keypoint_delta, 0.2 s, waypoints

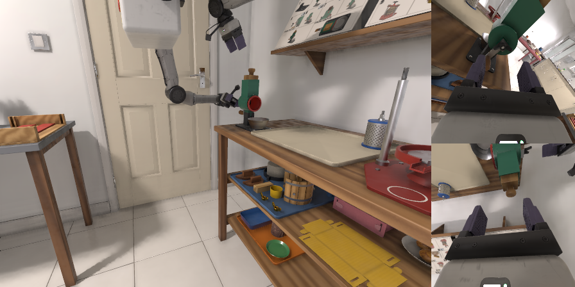R 97 -162 969, 46 87 20, -39 0 92, 70. L 113 90 1169, 38 -1 -92, -80 -51 -32, 62. Base. Camera 953, 0 29 96, 100 0 0

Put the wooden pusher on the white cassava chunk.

done
